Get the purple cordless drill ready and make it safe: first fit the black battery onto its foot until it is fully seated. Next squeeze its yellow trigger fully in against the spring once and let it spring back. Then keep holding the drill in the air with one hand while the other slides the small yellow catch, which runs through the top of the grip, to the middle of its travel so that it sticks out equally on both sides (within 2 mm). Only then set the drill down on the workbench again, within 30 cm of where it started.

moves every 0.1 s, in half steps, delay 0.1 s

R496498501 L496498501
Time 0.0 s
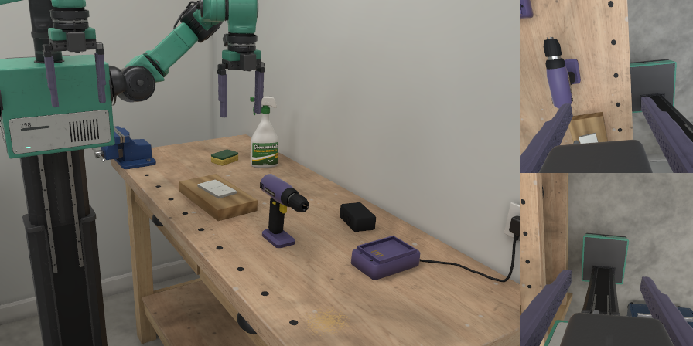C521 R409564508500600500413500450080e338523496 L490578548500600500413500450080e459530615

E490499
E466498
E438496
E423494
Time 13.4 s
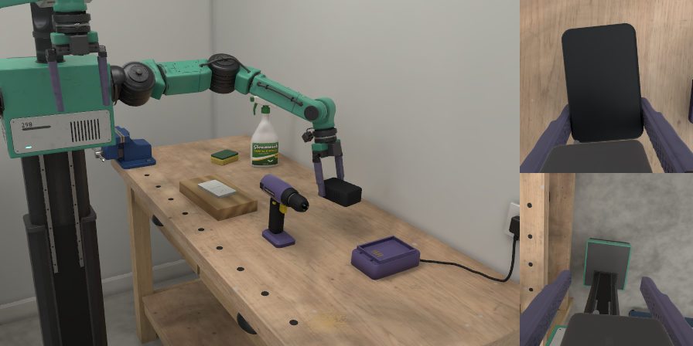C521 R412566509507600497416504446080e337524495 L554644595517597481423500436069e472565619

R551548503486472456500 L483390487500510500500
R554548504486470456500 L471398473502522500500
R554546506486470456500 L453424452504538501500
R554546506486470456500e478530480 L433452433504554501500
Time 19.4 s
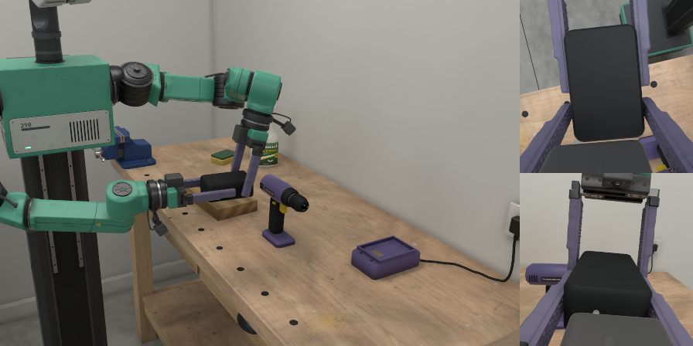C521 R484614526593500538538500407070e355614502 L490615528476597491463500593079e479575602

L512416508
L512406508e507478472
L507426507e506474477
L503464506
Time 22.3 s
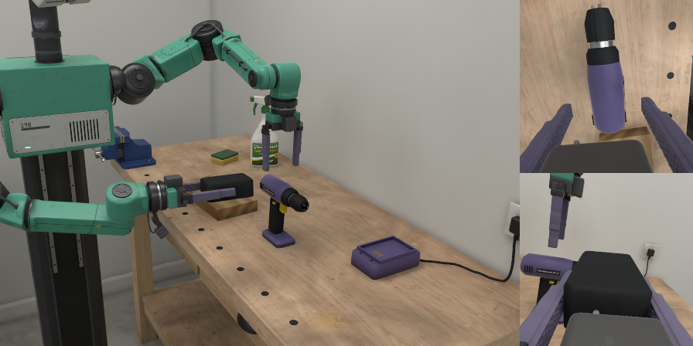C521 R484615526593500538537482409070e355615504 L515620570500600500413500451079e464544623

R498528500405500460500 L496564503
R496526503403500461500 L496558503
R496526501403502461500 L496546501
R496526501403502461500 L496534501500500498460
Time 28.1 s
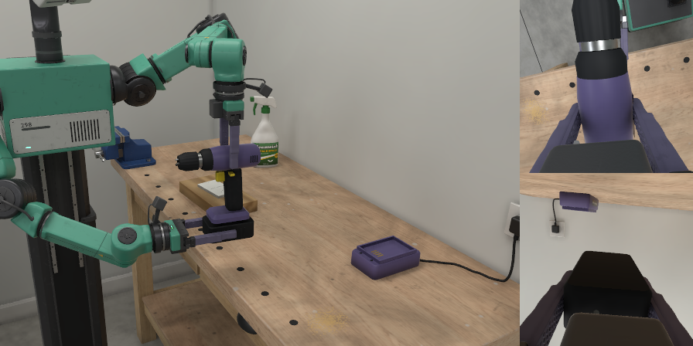C521 R485639526593500538462500593070e360621520 L484601526500600500462500592053e471537600

L494508503
L494512503
L494514503
L494516503
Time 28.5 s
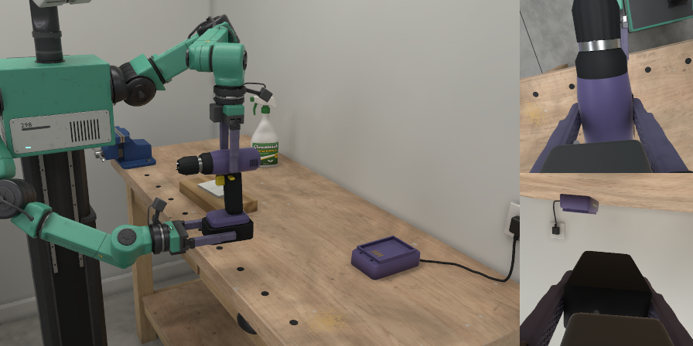C521 R485641526593501537463500593070e360621520 L484602525499600499462500592053e471538600

hold
hold
L492510503
hold
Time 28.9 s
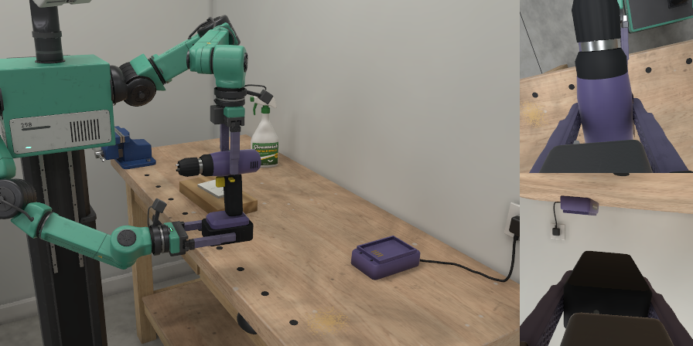C521 R485641525593501537463500593070e360621520 L484603525499600499462500592053e472538599

hold
L494504503
L492496503500500498500
L492490503
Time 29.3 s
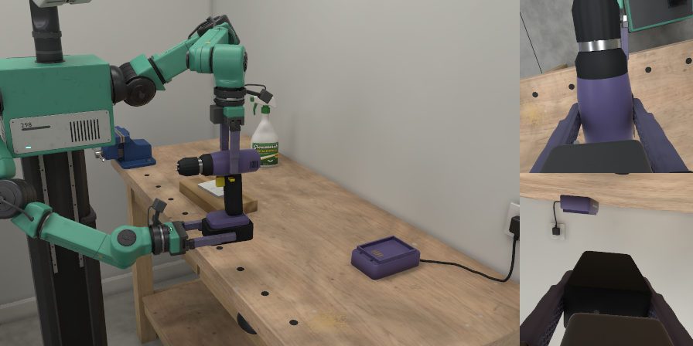C521 R485640526593501537463500593070e360621520 L484602525499600500462500592053e471538599

L492486503
L492486503
L494486501
hold
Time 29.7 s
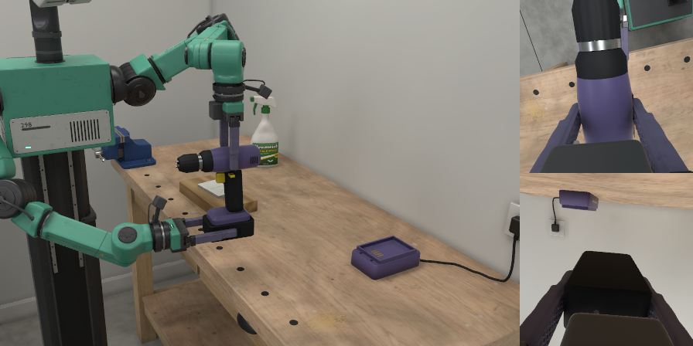C521 R485638526593500538462500593070e360621520 L484601526500600500461500592053e471537600

L494490501
hold
hold
R494500501500500500510
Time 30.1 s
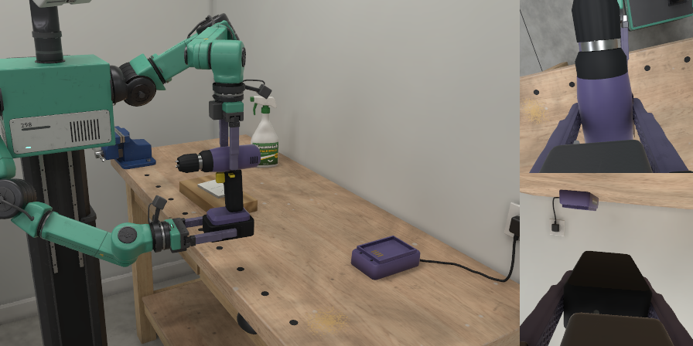C521 R485639526593500538462500593070e360621520 L484601526500600500462500592053e471537600

hold
R494500501
hold
R492494501
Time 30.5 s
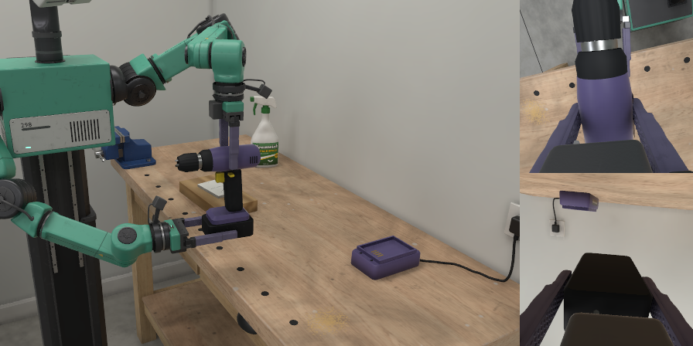C521 R485639526593500538462500593080e360621520 L484600526500600500462500592053e471537600

R486482499
R477466494
R465446488
R455432486
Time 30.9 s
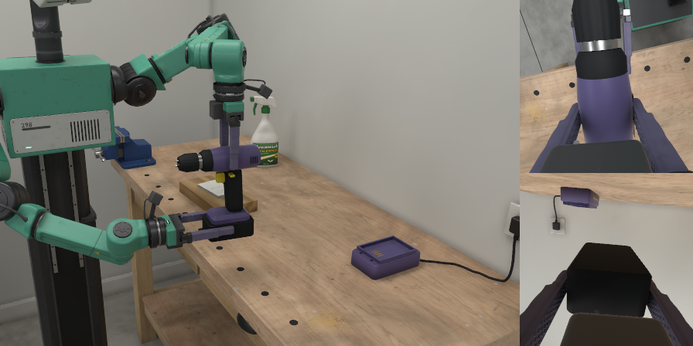C521 R481633524593500537463500593080e354622515 L484601526500600500462500592053e471537600

R450426485
R453426486500498498500 L494490501500496500500
R455428486 L496490503500476500500
R457430486 L496490503500452500500
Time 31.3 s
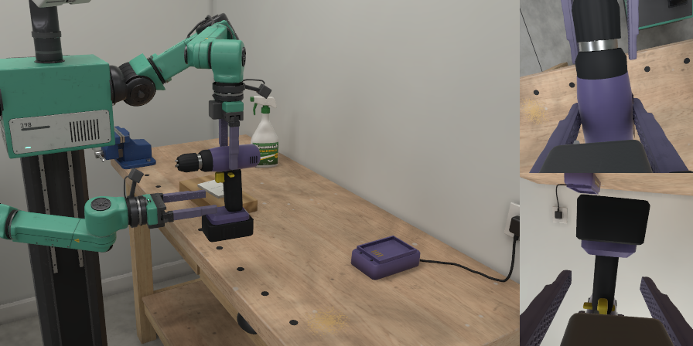C521 R472618521593500538462500593080e343620504 L484600526500600500455500589053e471537600

R461440489 L494490503500428500500
R470452493500498498500 L494490501500408500500
R481472497 L494490503500400500500
L494488503500398500500
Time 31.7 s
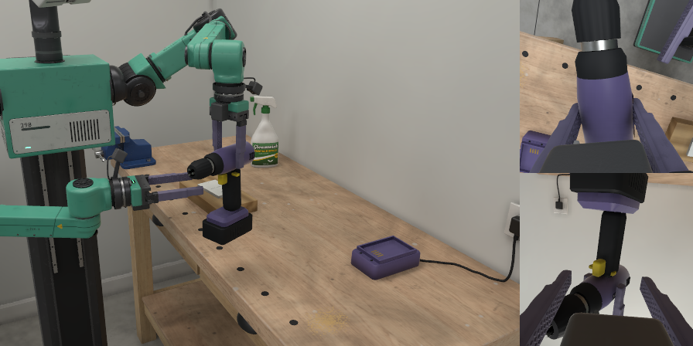C521 R466609519592500538462501592080e339616498 L484601525500600500415500553053e469535599

L494490503500398500500
L496490503500402500500e479472488
L496490503500418498500e480474489
L494490501500438498500e491488494
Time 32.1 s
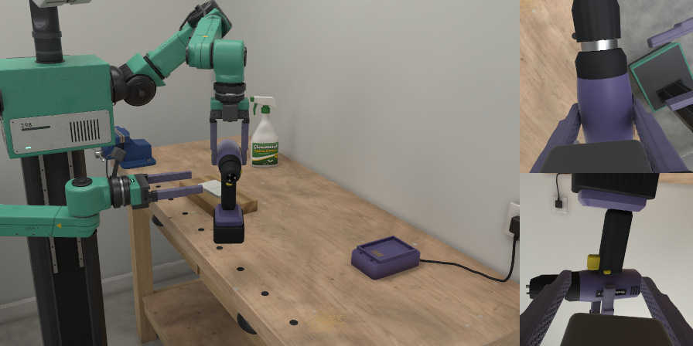C521 R466608518592500539461501592080e338616497 L484601526499600500403500476053e465528597

L492490501500466498500e500500498
Le502502500
L496490503498500500500
L496490501
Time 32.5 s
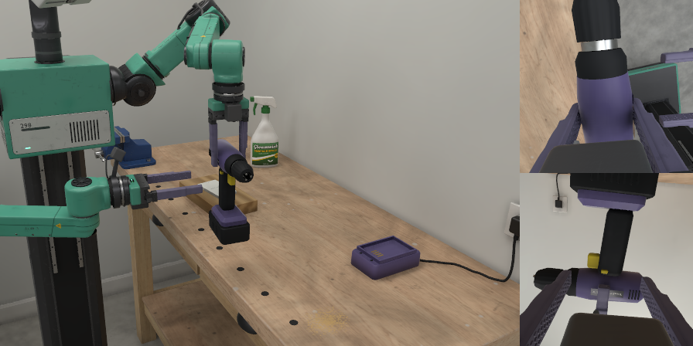C521 R466608518592500539461501592080e338616497 L484600526500600500408500462053e465528597

hold
hold
R492496501
hold
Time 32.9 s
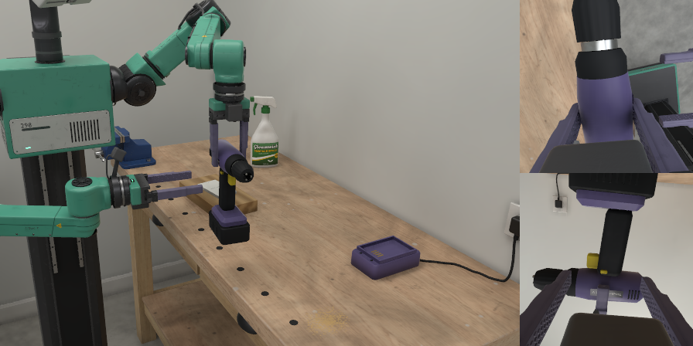C521 R466608518592500539461501592080e338616497 L484600525500600500407500462053e465529597

R492496503
hold
hold
hold
R507496507
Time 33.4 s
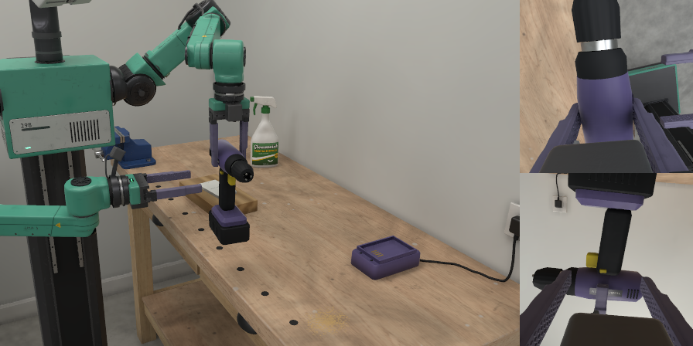C521 R466608519592500539461501592080e338615497 L484600526500600500407500462053e465529597

R521496513
R536496518
R545496522498502502500
R547496524
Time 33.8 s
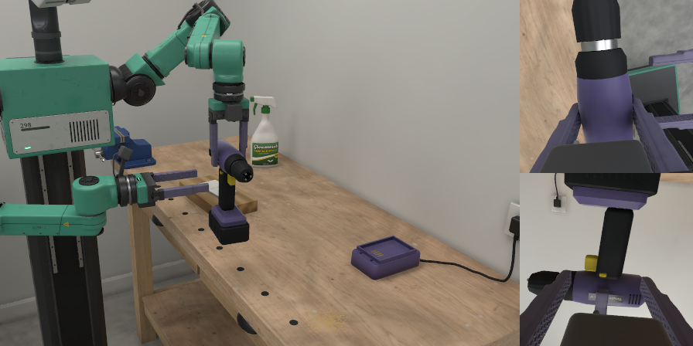C521 R472608521592500539461501592080e346615499 L484600525500600500407500462053e465529597

R543496523
R538496521
R536496520
R526496518
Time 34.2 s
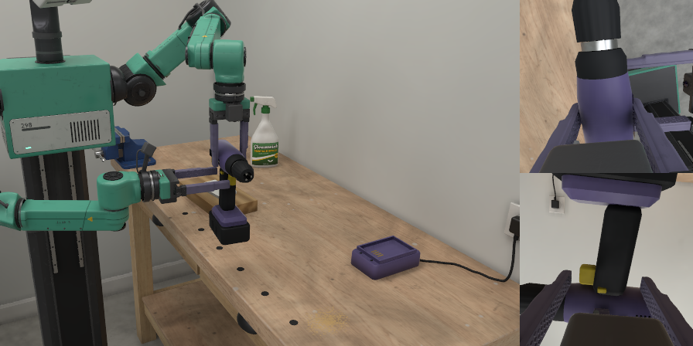C521 R482608525592501538462501592080e353614501 L484601526500600500407499462053e465528597

R515496514
R503498508
hold
R494496501
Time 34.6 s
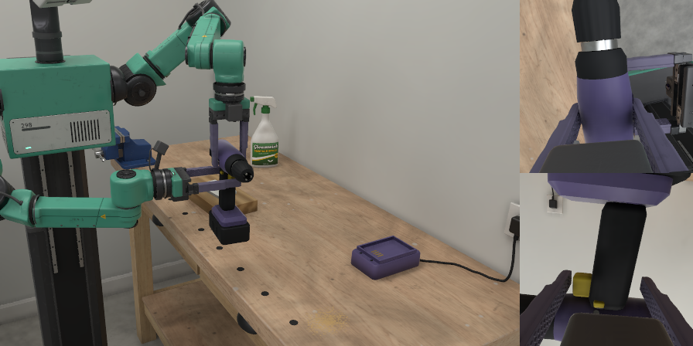C521 R487608528593501538462501593080e358614504 L484600526500600500407499462053e465528597

R494496501500500500460
R494496503500500500460
R494496503500500498460
hold
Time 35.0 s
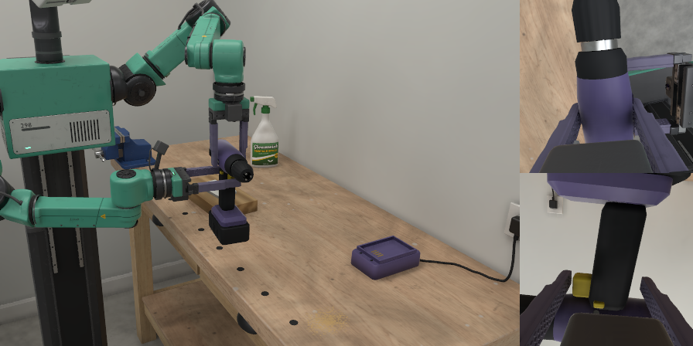C521 R487608528593501538462501593080e358614504 L484600525500600500407500462053e465528597

hold
R494498501500500500460
R494498501500500500490
R494498501500500500490
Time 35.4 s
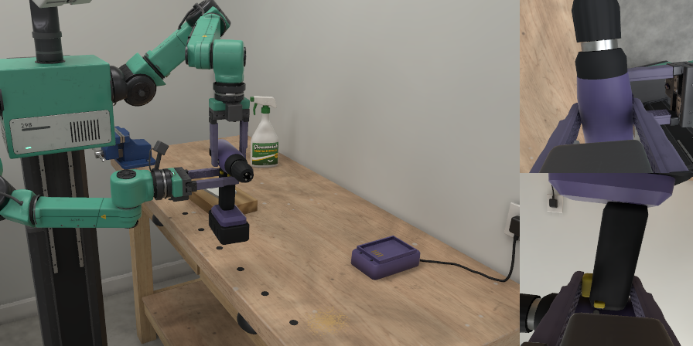C521 R487608528593501538462501593051e358614504 L484600526499600500407499462053e465528597

R494496503500500500490
hold
hold
hold
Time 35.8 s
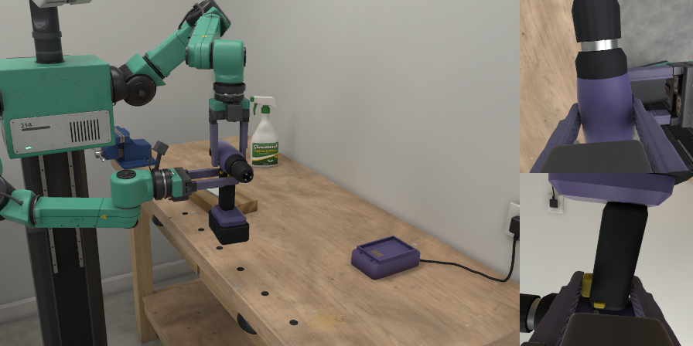C521 R487608528593501538462501593051e358614504 L484600526499600500407499462053e465528597

hold
hold
R494498503500500500529
hold
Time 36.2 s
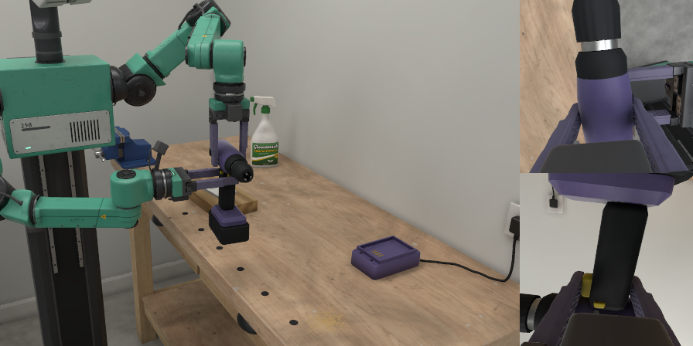C521 R487608528593501538462501593051e358614504 L484600526499600500407499462053e465528597

R494496501
hold
hold
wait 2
Re504506511
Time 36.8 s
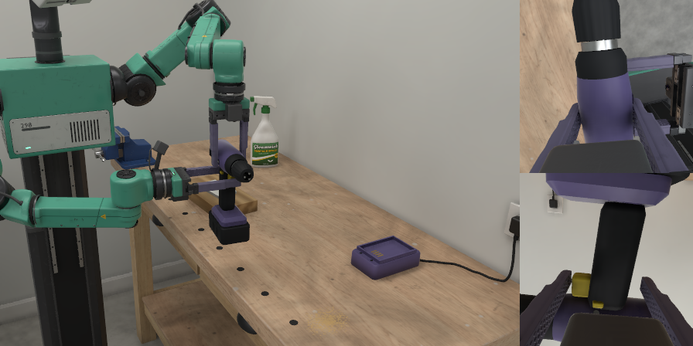C521 R487608528593501538462501593080e358614504 L484600525500600500407500462053e465528597

Re506512521
Re507516529
Re508516533
Re510516535
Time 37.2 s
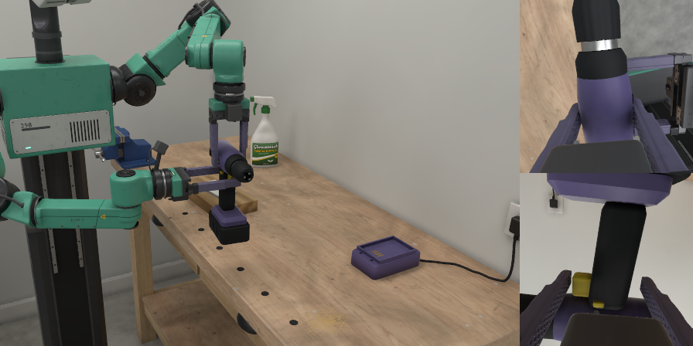C521 R487608528593501538462501593080e359617509 L484600526500600500407500462053e465528597

R485496497e498516525
R463498488
R437496477502500500500
R413496467
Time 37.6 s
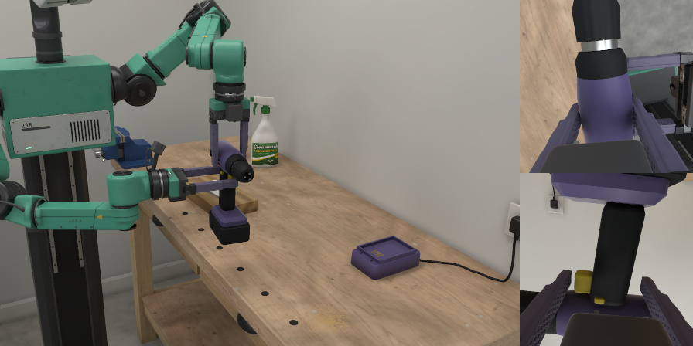C521 R484608527593501538462501593080e357620512 L484601526499600500407499462053e465529597

R409494468521502506500
R427492479556506518500
R448492491584508527500
R459494497595510531500
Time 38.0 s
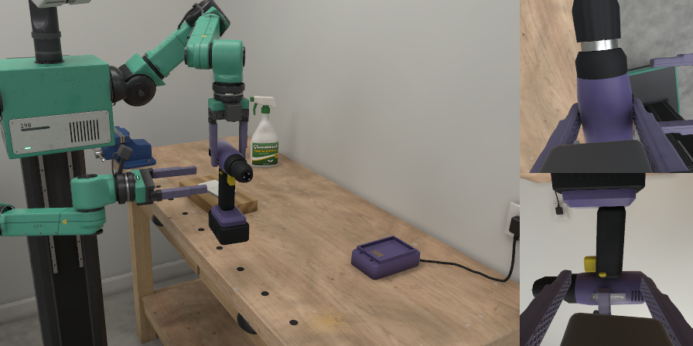C521 R466607520594500534467472590080e338622506 L483600525500600500407500462053e465529597

R465494500599512531500 L499492504500492500500
R472492503600510526500 L496490503500474500500
R481490506601510520500 L494490501500454498500e502500498
R487492508601512518500 L494488501500436498500e500500498
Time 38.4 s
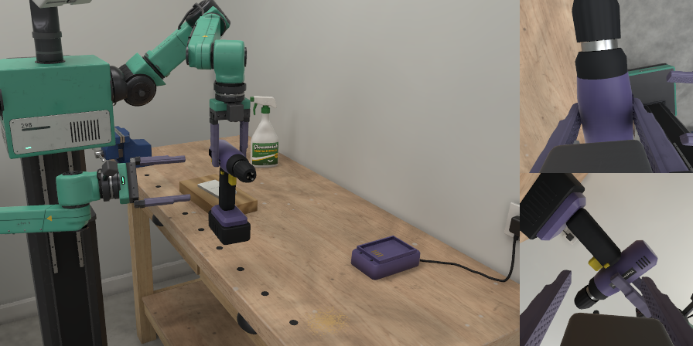C521 R461607520597498526485413548080e330620503 L484600526499600500413499450053e465528597

R490492512601512516500 L494490503498424500500e500500498
R492492512601512516500 L494490503498422500500e500500498
R492494512601512516500 L494490501500422498500e504502497
R492496512601512516500 L494492501500420500500e503502495
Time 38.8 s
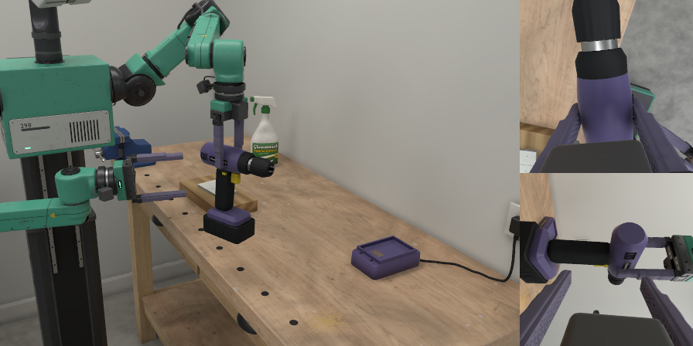C521 R459606522599495516497401485080e329621504 L484600526499600499446499416053e465528597

R494496511602510514500 L494492501500428500500
R499496508602508512500 L494490503500442500500e500498498
R512496508599506510500 L496488503500460498500e506508501
R527498505601502508500
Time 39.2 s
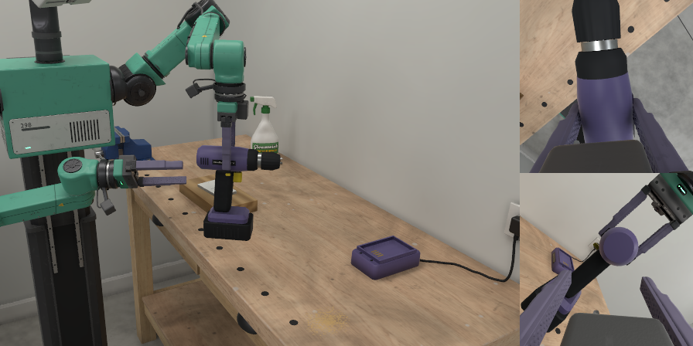C521 R459605523600498506503439421080e330624509 L484600526499600500496500400053e465528597

R543498504586500505500
R560498503556500504500 L496490501500500498500
R568496504527500501500
R570494504
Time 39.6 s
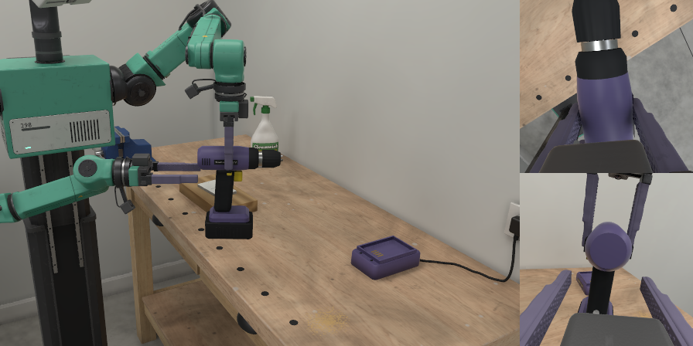C521 R472606524600500505505498400080e343627519 L484600526500600500504500400053e466529598

R564496505
R549496503
R531494502
R511496502
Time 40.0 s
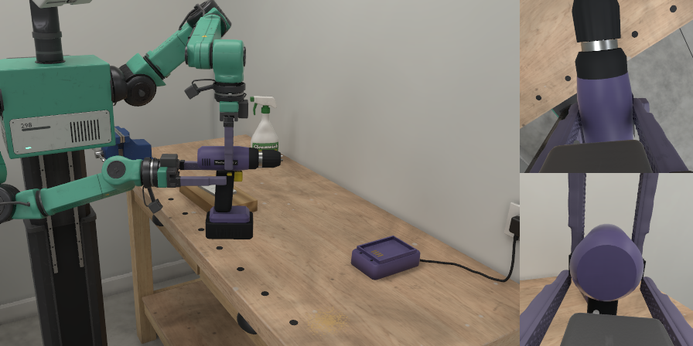C521 R485605525600500505505501400080e354625521 L484600526500600500504500400053e465529598

hold
hold
hold
R494496501500500500485
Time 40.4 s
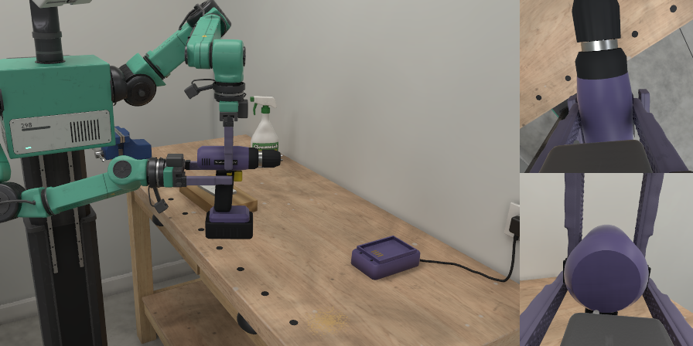C521 R486605525600500504504500400080e355625522 L484600526500600500504500400053e465529598

hold
hold
hold
R494496501500502500491
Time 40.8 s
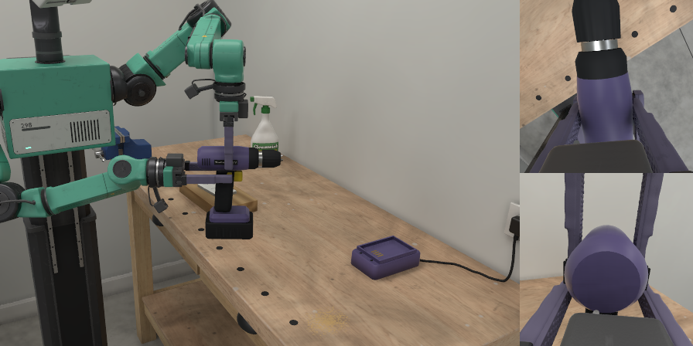C521 R486605525600500505505500400065e355625521 L484600526500600500504500400053e465529598

hold
hold
L494492503500500500500
hold
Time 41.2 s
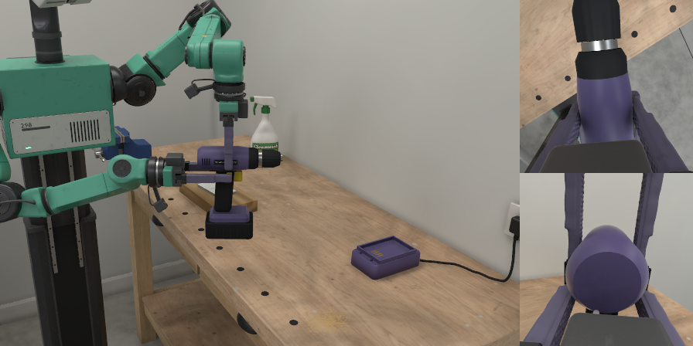C521 R486605525600500504504500400056e355625522 L484600526500600499504499400053e465529598

hold
hold
R494496503500500498524
hold
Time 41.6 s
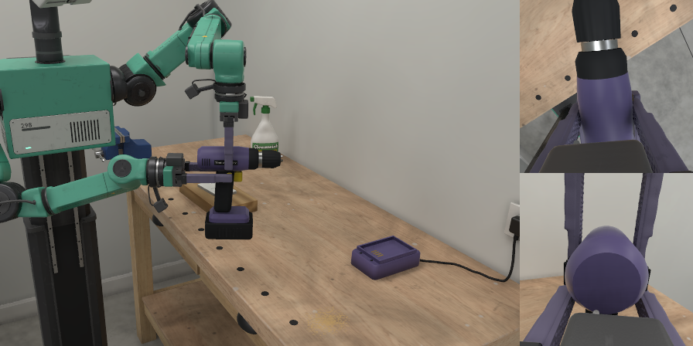C521 R486605525600500504504500400062e355625522 L484601526499600500504500400053e466529598

hold
R496498501
hold
hold
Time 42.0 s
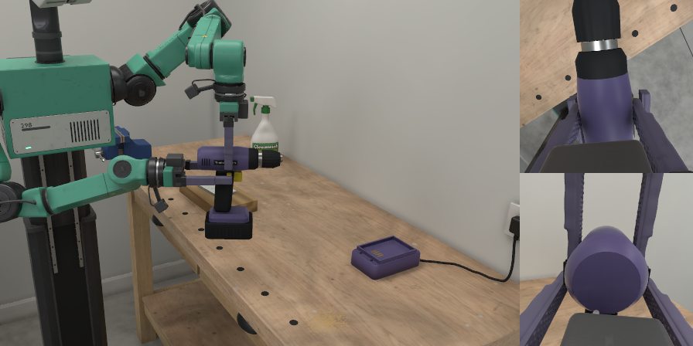C521 R486605525600500504504500400080e355625522 L484601526499600500504500400053e466529598

hold
R472496501
R445496500
R420498498
R406496499 L495488505500502498500
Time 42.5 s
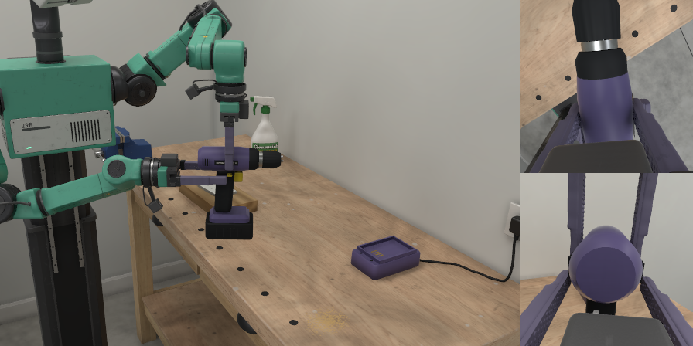C521 R481605525600500504504500400080e350626521 L484601526499600500504500400053e466529598

R398498498 L508492521500514498500
R400498500 L524496540500528498500
R417498501 L540502566500540500500
R440496503 L552504582500550500500
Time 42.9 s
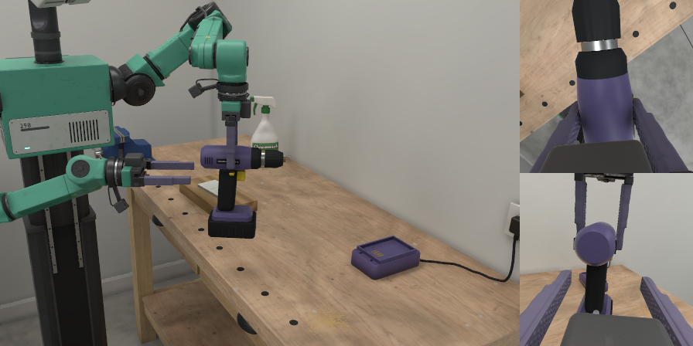C521 R461605524600500504504500400080e332628519 L486601529500600499493499400053e467532602

R466498502 L555504588502558498500e507554562
L554504586502558498500e498544555
R494498499500500500500 L552504584502558500500e488526547
L552504584502558500500e481506538
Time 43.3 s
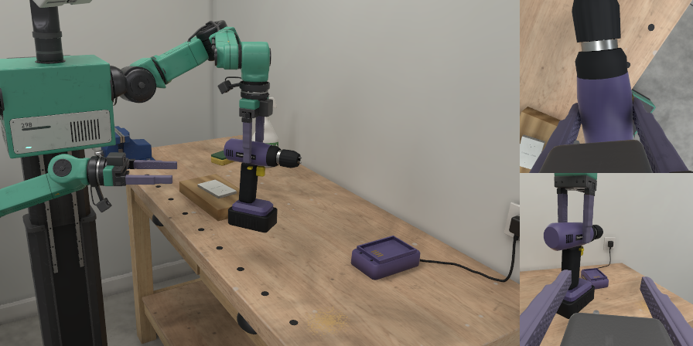C521 R454605524600500504504500400080e324628518 L499604547500600499455499411053e469544616

L552504584502558498500e477496533
L550508582502554498500e478494526
L541526570502544498500
L527544550500530498500
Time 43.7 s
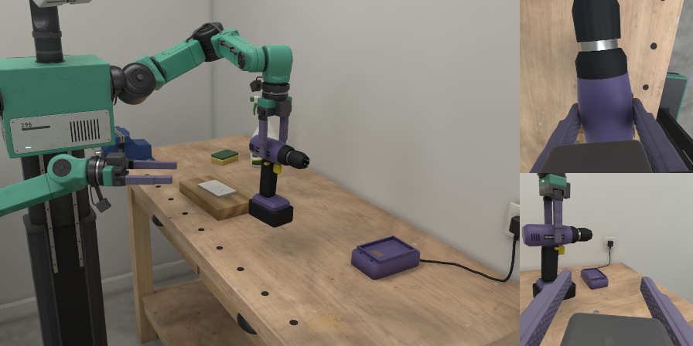C521 R453605524600500504504500400080e324627518 L512609565499600500419499441053e464545623

L513558526500516500500
L500560510
L494548501
L494530501
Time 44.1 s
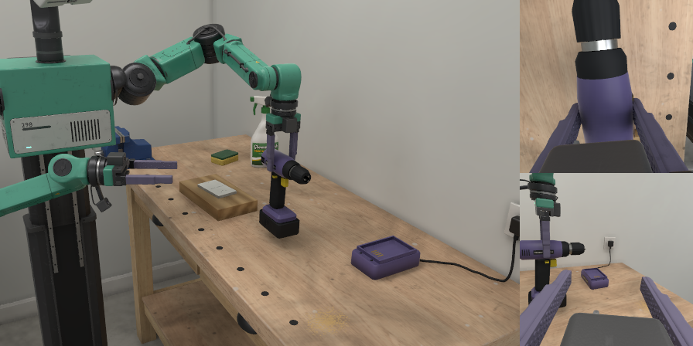C521 R454605524600500504504500400080e324627518 L515621570499600500413499450053e465546624

L494514503
L494506503
L494498503500500498500
hold
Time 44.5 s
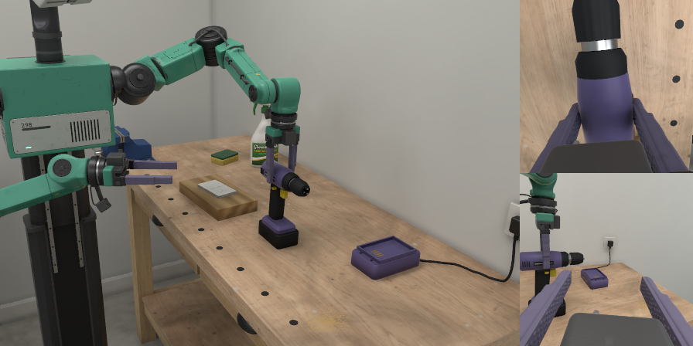C521 R453605524600500504504500400080e324627518 L515628570499600500413499450053e466547623

hold
L498494500
hold
hold
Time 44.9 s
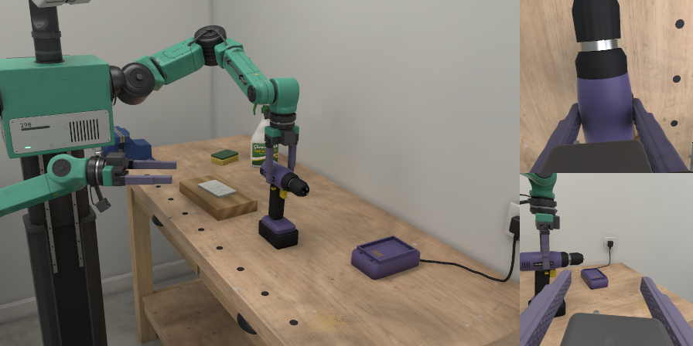C521 R453605524600500504504500400080e324627518 L515628570499600500413499450053e466547623

hold
R498500498
hold
hold
hold
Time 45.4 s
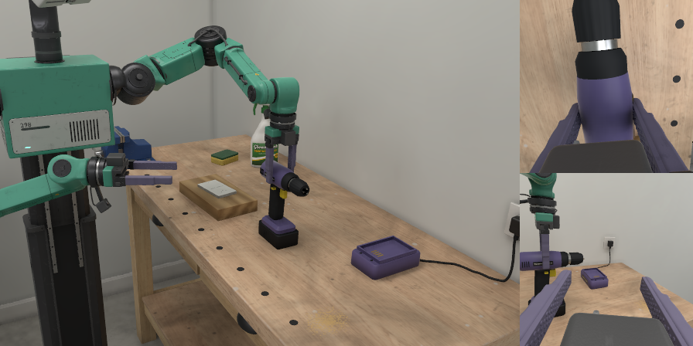C521 R454605524600500504504500400080e324627518 L515628570499600500413499450053e466547623

L496500501500500498526
hold
L498500500500500500500
hold
hold
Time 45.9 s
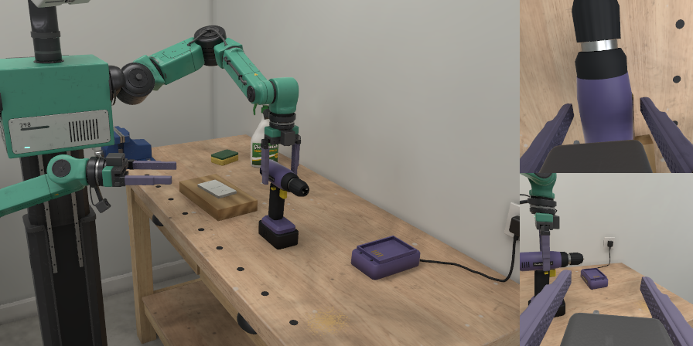C521 R453605523600500504504500400080e324627518 L515628570500600500413500450079e466548623

hold
L494480501
L496448501
L496426501
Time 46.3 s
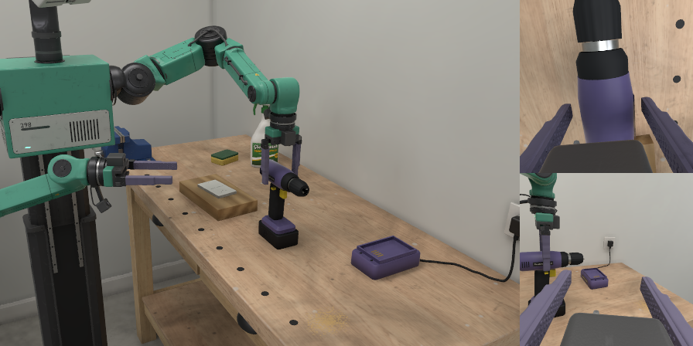C521 R454605524600500504504500400080e324628518 L515625570500600500413500450079e465546623

L496420501
L496420503
L498422502
L498438500
